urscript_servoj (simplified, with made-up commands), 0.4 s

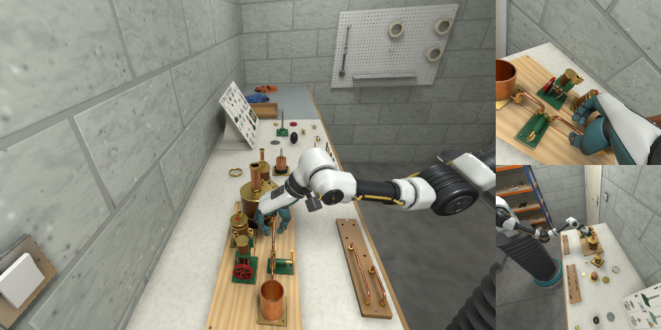R joints 35 12 72 0 -73 15, 611 -364 92, -2 -1 -100, 94 -33 -2, 20, tips 15 29 124, 24 64 125, 7 64 125, -10 40 64, -22 40 57. Torso joints 450. Base. Camera 763 83 592, -17 -84 -52, -97 24 -6
servoj([0.6169, 0.2165, 1.2570, 0.0066, -1.2730, 0.2599])
rq_move(202)
set_thumb([0.015, 0.029, 0.124])
set_index([0.024, 0.064, 0.125])
set_middle([0.007, 0.064, 0.125])
set_ring([-0.010, 0.040, 0.064])
set_little([-0.022, 0.040, 0.057])
set_torso([0.450])
set_base([0.000, 0.000, 0.0000])

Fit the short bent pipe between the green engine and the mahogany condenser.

servoj([0.4130, 0.2509, 1.6290, 0.0188, -1.4112, 0.3277])
rq_move(201)
set_thumb([0.015, 0.030, 0.124])
set_index([0.024, 0.065, 0.125])
set_middle([0.007, 0.064, 0.126])
set_ring([-0.009, 0.040, 0.066])
set_little([-0.021, 0.039, 0.060])
